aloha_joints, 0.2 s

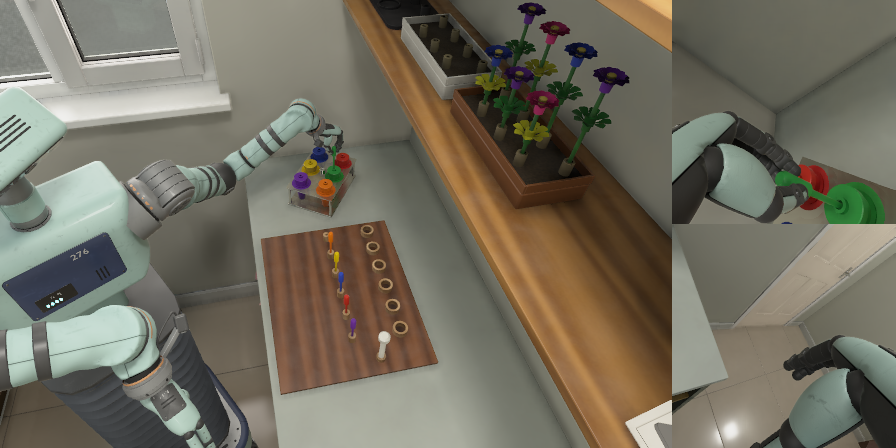R joints 126 34 -99 95 -115 79 -114, 480 38 364, 0 0 -100, 100 0 0, 81, tips 13 -10 103, 18 89 104, 3 90 105. L joints -31 37 86 91 60 -97 43, -57 791 188, -1 8 -100, -5 -100 -8, 6, tips 13 -30 103, 17 -49 105, 3 -49 105. Torso joints 339. Base. Camera 800 37 1096, -50 45 -74, 66 75 1
[-0.537, 0.638, 1.501, 1.594, 1.049, -1.701, 0.742, 0.08, 0.013, -0.030, 0.103, 0.017, -0.049, 0.105, 0.003, -0.049, 0.105, 2.200, 0.600, -1.726, 1.658, -2.009, 1.387, -1.982, 1.00, 0.013, -0.010, 0.103, 0.018, 0.089, 0.104, 0.003, 0.090, 0.105, 0.339, 0.000, 0.000, 0.000]

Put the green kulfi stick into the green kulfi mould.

[-0.512, 0.585, 1.460, 1.563, 0.974, -1.586, 0.682, 0.00, 0.013, -0.039, 0.100, 0.017, -0.044, 0.103, 0.003, -0.045, 0.103, 2.200, 0.600, -1.726, 1.658, -2.009, 1.387, -1.982, 1.00, 0.013, -0.010, 0.103, 0.018, 0.089, 0.104, 0.003, 0.090, 0.105, 0.339, 0.000, 0.000, 0.000]
